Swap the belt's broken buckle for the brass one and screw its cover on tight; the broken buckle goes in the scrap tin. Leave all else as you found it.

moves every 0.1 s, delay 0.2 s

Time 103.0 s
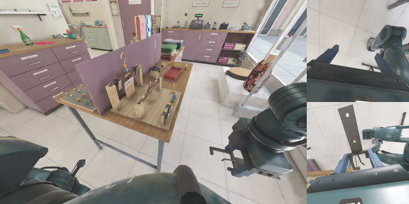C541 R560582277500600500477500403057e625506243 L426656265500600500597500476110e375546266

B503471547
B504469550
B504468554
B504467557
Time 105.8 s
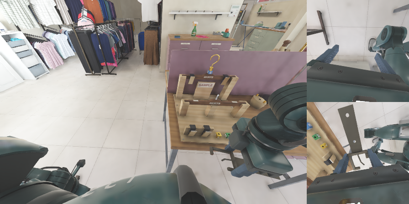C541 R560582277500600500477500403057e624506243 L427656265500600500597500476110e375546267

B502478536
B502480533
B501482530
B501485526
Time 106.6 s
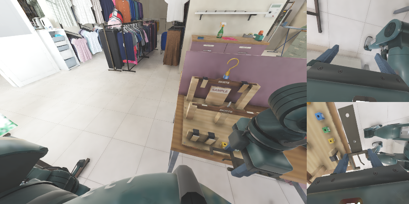C541 R560582277500600500477500403057e625506244 L426656265500600500597500476110e375546265

hold
B500498501
B501497500
B501494500
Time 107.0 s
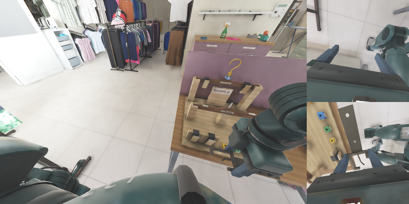C541 R560582277500600500477500403057e625506245 L426656265500600500597500476110e375546264

B501491500
B501489500
B502486500
B502483500
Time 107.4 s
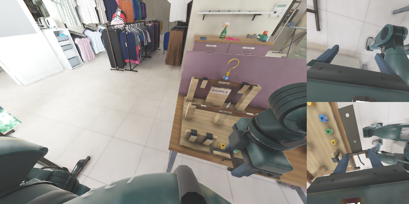C541 R560582277500600500477500403057e625506245 L427656265500600500597500476110e375546264

B503480500
B503478500
B503476500
B503474500
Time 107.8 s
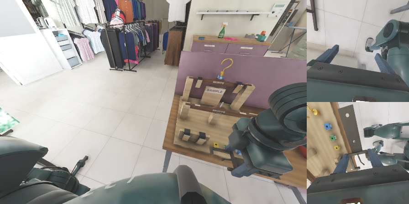C541 R560582277500600500477500403057e624506245 L427656265500600500597500476110e374546265

B504472500
B504469500
B504467499
B504466499
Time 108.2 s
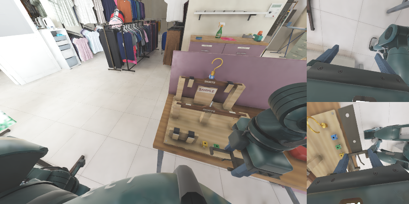C541 R560582277500600500477500403057e624506245 L427656265500600500597500476110e374546264

B505465500
B505464500
B505462500
B505461500
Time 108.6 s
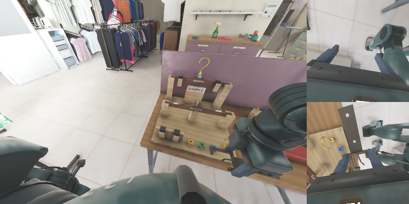C541 R560582277500600500477500403057e624506245 L426656265500600500597500476110e373546265

B505461500
B505460499
B505460499
B505459500
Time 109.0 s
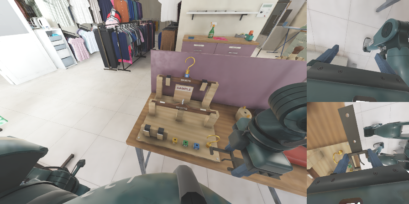C541 R560582277500600500477500403057e623506245 L427656265500600500597500476110e373546265

B505459500
B505459500
B505460499
B505460500
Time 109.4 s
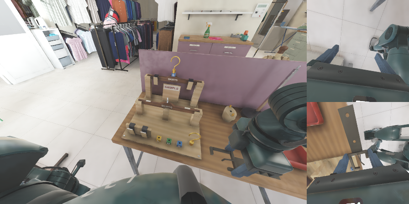C541 R560582277500600500477500403057e623506245 L426656265500600500597500476110e373546265

B505460500
B505462500
B505462499
B505464499
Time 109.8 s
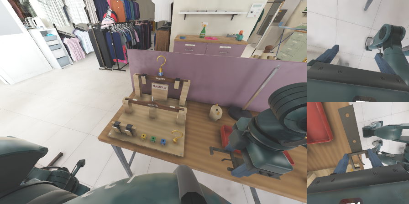C541 R560582277500600500477500403057e623506245 L426656265500600500597500476110e373546265

B505466500
B504467500
B504468500
B504470500
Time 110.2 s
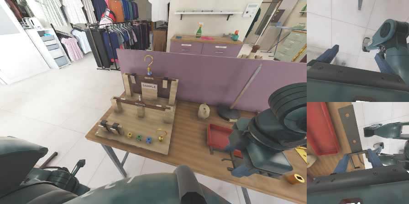C541 R560582277500600500477500403057e624506245 L426656265500600500597500476110e374546265

B504473500
B503475500
B503476500
B503479500
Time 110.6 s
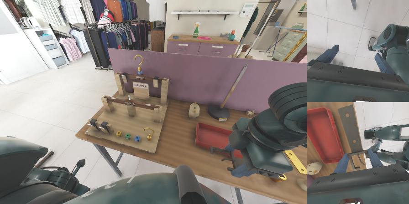C541 R560582277500600500477500403057e624506245 L426656265500600500597500476110e374546264

B502481499
B502484499
B502487500
B501490500
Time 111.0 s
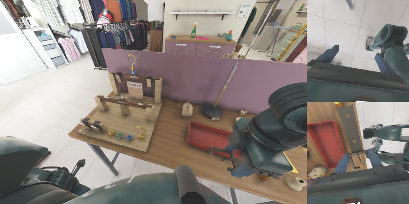C541 R560582277500600500477500403057e625506245 L427656265500600500597500476110e374546264

B501492500
B501495500
hold
hold
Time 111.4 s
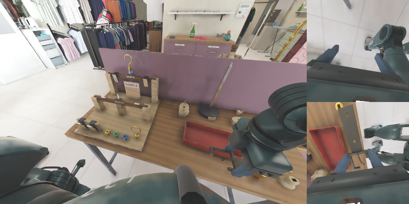C541 R560582277500600500477500403057e625506245 L426656265500600500597500476110e375546265

hold
hold
R500503511500501500500
R499505522500502500500
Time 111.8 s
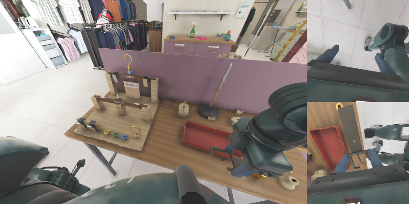C541 R560582277500600500477500403057e625506245 L427656265500600500597500476110e375546264

R499508534500504500500
R499510542500505500500
R499512548500505500500e484503530
R499512549500504500500e482503530
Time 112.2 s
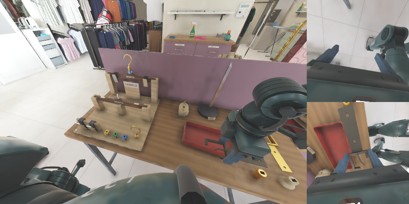C541 R560585287500600500473500404057e623507250 L427656265500600500597500476110e375546264

R499512545501504499500
R499513538501504500500
R499514523
R500514509
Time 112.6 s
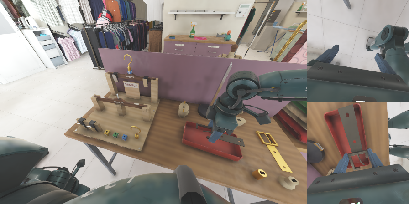C541 R559590307500600500467500406057e616509263 L427656265500600500597500476110e375546264

R500509501
R500503500
hold
hold
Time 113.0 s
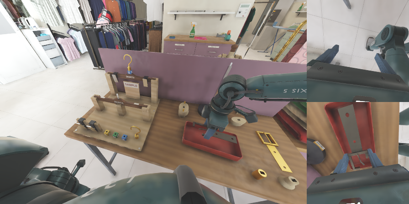C541 R558595311500600500466500406057e614512267 L426656265500600500597500476110e375546264

R498508499
R497518499500499500500
R498523499
R499522500500499500500
R500519500
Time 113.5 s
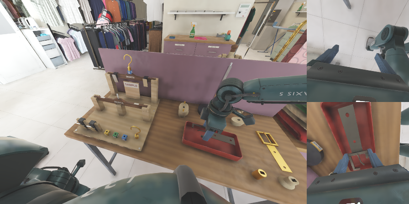C541 R558599310500600500466500406057e613514269 L427656265500600500597500476110e375546264

R500515500e495504506
R500507500e497500503
hold
R500500500
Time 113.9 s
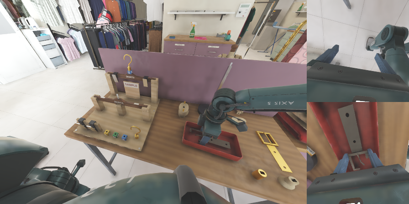C541 R558607310500600500467500406057e612517271 L426656265500600500597500476110e375546264

hold
hold
R500501500
R500503500
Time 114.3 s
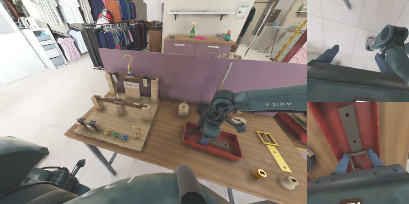C541 R557608310500600500467500406057e612518272 L426656265500600500597500476110e375546265

R500504500
R500504500
R500500500
hold
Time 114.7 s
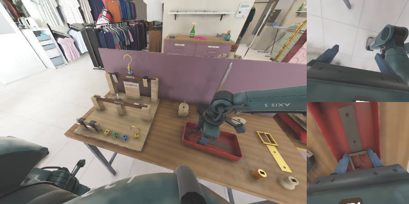C541 R557609310500600500467500406057e612518272 L427656265500600500597500476110e375546265

hold
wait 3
R500500500500500500510
R500500500500500499508
hold
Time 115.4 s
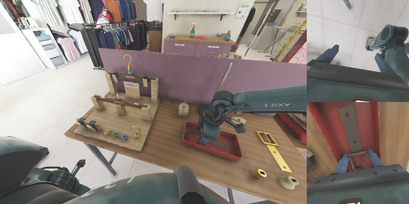C541 R557609310500600500467500406058e612518272 L427656265500600500597500476110e375546265

R500500500500500500500
hold
hold
hold
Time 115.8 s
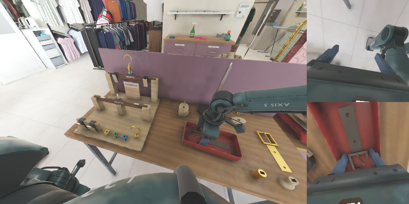C541 R557609310500600500467500406065e612518272 L427656265500600500597500476110e375546265

R499489500
R500477500
R502467500500501500500
R506463499500504500500
